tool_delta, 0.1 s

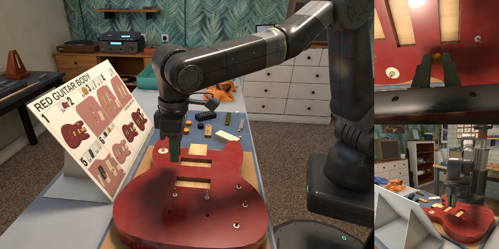R -30 351 508, 0 100 1, -11 1 -99, 17. Camera 471, 0 47 88, 100 0 0

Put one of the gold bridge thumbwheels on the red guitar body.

R506548506499500475483
